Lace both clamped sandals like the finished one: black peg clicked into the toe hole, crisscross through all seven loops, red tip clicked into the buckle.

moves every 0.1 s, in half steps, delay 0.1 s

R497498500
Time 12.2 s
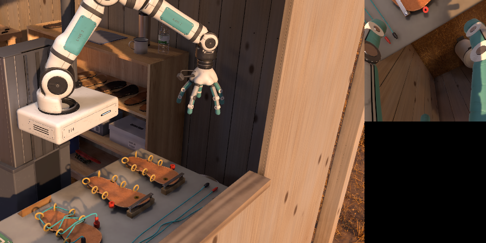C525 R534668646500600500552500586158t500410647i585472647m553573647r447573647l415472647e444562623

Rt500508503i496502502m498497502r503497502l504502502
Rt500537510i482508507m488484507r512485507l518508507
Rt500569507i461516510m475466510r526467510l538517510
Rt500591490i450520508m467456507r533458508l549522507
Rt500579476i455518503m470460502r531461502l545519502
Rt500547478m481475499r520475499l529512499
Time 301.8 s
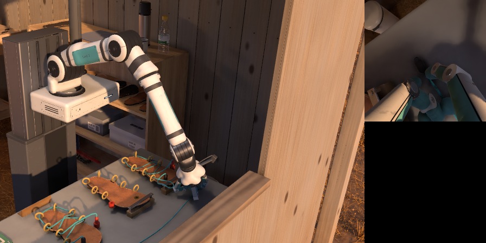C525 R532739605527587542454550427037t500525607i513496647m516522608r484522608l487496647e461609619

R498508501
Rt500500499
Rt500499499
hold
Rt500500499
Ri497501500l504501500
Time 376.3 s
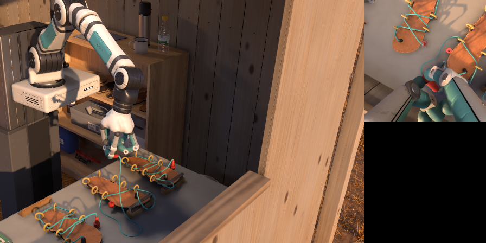C525 R457680554480598491591522535037t500526608i510497648m516522608r484521608l492498647e411585636

R469540519504550488500
R469538519504550488500
R471536518502550489500
R471538518501550492500
R472538520500548493500
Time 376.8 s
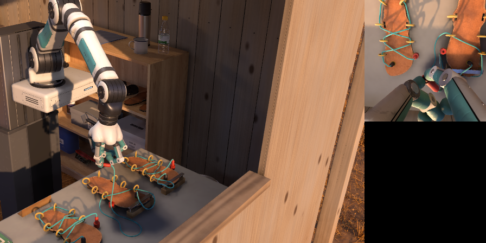C525 R450689558487599501599513495037t500526608i510497648m516522608r484521608l492498647e408584635

R475538520499548491500
R476536522499550491500
R479536522498550494500
R479536522497550495500
R482536523498552497500
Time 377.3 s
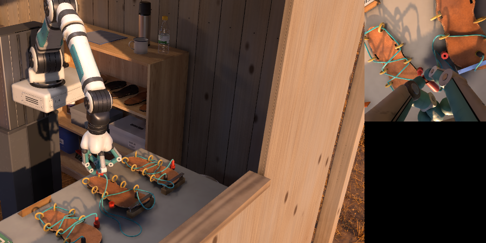C525 R444700564495600503587506451037t500526608i510497648m516522608r484521608l492498647e404582635

R483534524498552497500
R487534526499550498500
R490534527499550498500
R491534526500550500500
R494534526500550500500
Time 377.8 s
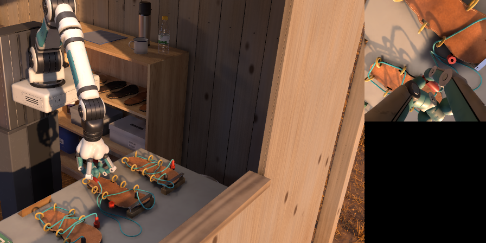C525 R441711570499600504551504414037t500526608i510497648m516522608r484522608l492498647e403581635

R496534529500550500500
R499532533500552500500
R502532538500552500500
R505530543500550500500
R514526548500546500500
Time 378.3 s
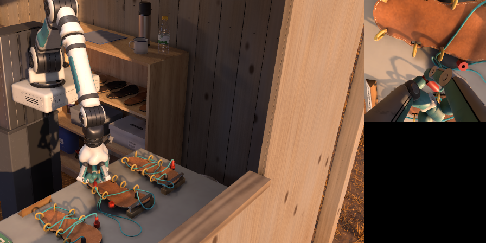C525 R441720580500600504506504400037t500526608i510497648m516522608r484521608l492498647e405582635

R524522552500540500500
R527520552502532499500
R525516546502522499500
R515508528
hold
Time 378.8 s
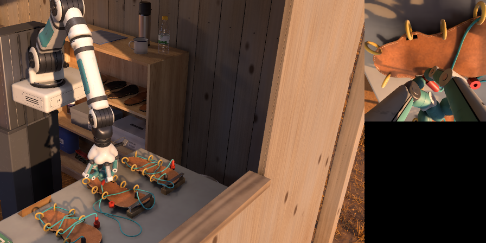C525 R448725591501600504481504402037t500526608i510497648m516522608r484521608l492498647e409582638

hold
hold
hold
R500498500500502500500
hold
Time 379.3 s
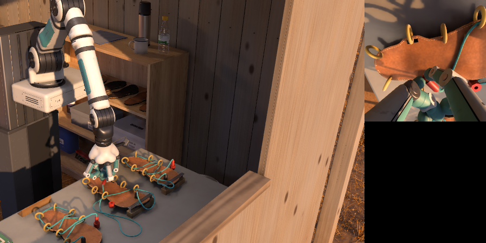C525 R448725591501600504481505402037t500526608i510497648m516522608r484521608l492498647e409582638

R500498500
hold
hold
hold
R505508514504498499500
R511520526509498499500
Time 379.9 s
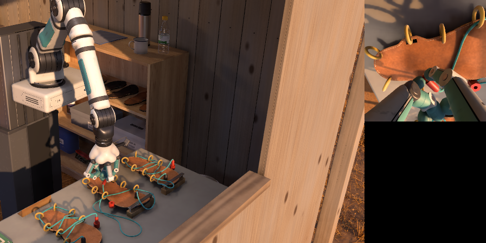C525 R448726592501600506481506402037t500526608i510497648m516522608r484521608l492498647e410582638

R512524528512494499500
R509524520513492498500
R504520509513494498500
R498516501513498498500
R497508500509500499500
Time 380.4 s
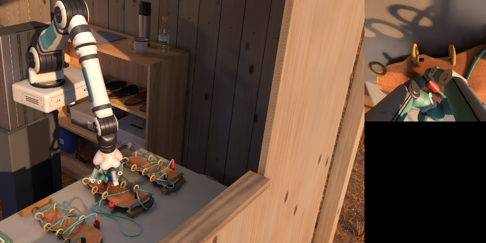C525 R451732597502599516485516402037t500526608i510497648m516522608r484521608l492498647e413587635

R497502500504500499500
hold
R498498501
Rt500499499i503499500l497499500
hold
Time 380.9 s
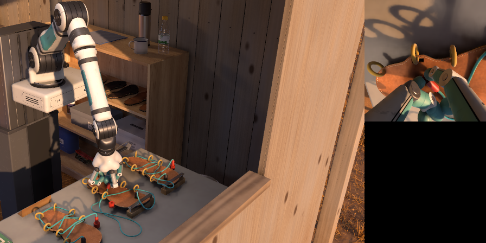C525 R450732597502598519485519403037t500526608i510497648m516522608r484521608l492498647e413589633

Ri504499500l497499500
Rt500500501l496499500
Rl497498500
Ri501499500l497498500
Rt500500499i502499500l497498500
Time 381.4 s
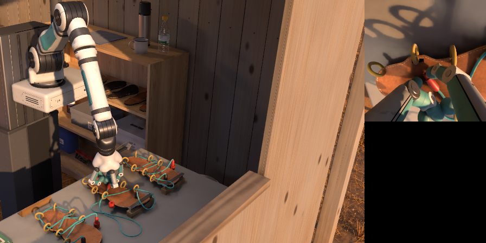C525 R450732597502598519485519403037t500525608i514496648m516522608r484522608l487496646e413589633

hold
Rt500500498i502499500
Rt500500499i501499499
hold
Rt500500501i499500499
Rt500500502
R499498498t500500502
R497498492493500500500t500500502
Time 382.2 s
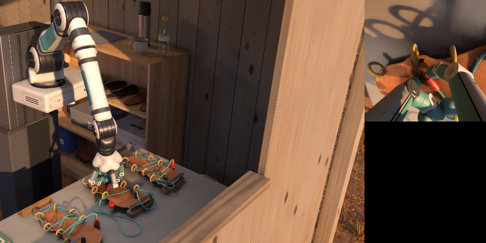C525 R450732596502598519485519403037t500525607i515495647m516522608r484522608l485495646e413589633

R497498485486498500500
R499496484484496501500t500500499
R500496483482496503500t500499499
R499498481482496503500
R499498481483496500500t500500499
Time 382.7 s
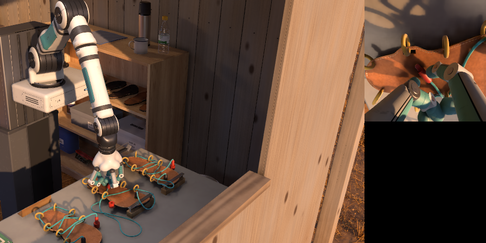C525 R450732591500600505488505401037t500525607i515495647m516522608r484522608l485495646e413587635

R499502488490498500500
R499506498496500501500t500500501
hold
Rt500500502
Rt500500502
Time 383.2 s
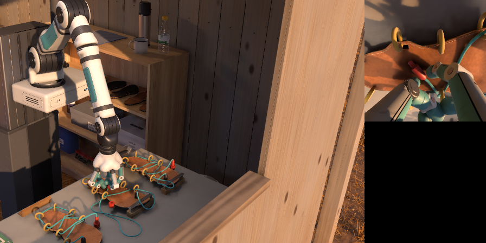C525 R451733590500600500489500401037t500525608i515495647m516522608r484522608l485495646e414587636

hold
Rt500500499i496501500l504501500
hold
hold
Rt500500499i496501500l503501500
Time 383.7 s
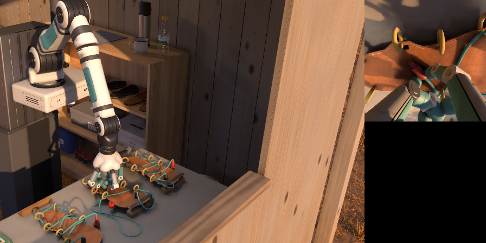C525 R451733590500600500489500401037t500525607i512496647m516522608r484522608l488496647e414587636

Rl503501500
Rt500500501
Ri496501499l504501500
Rt500500502
Ri496501499
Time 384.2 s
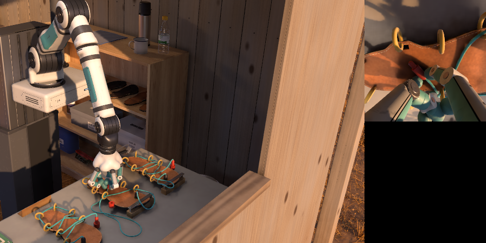C525 R451733590500600500489500401037t500526608i511497648m516522608r484522608l488497648e414587636

Ri495501499l505501499
Rt500499499i494501498l506501497
hold
hold
R497500500
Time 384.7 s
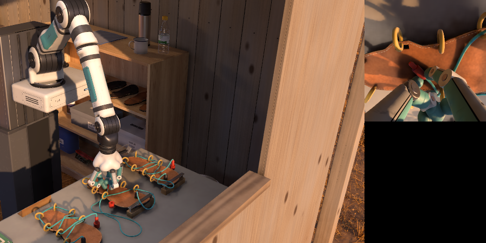C525 R451733590500600500489500401037t500525607i510497649m516522608r484521608l489497648e414587636

R497498500
R498494501
R498490501
hold
hold
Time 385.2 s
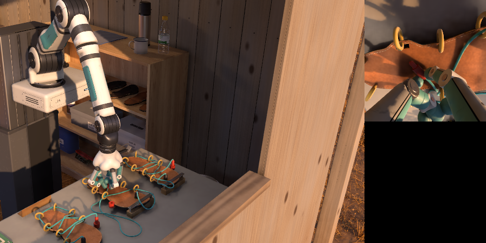C525 R451732590500600500489500401036t500525607i510497649m516522608r484522608l489497648e413586636

hold
R507496510491510504500
R517494520482516505500
R520492525481498504500
R517494520485474503500
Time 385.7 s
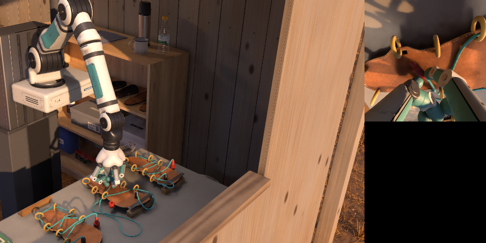C525 R453731593497600491485490402036t500525607i510497649m516522608r484522608l489497648e416584641

R513496515490462502500
R512498514491460501500
R510496515493460500500
R508496514494462499500
R504498509496476498500
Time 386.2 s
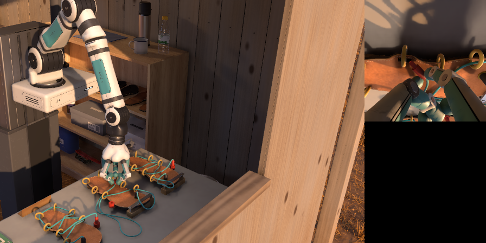C525 R457730596501598482520482404036t500525607i510497649m516522608r484522608l489497648e417582645

hold
hold
R499498498500500500500
R498498501500498503500
R501500504505490514500
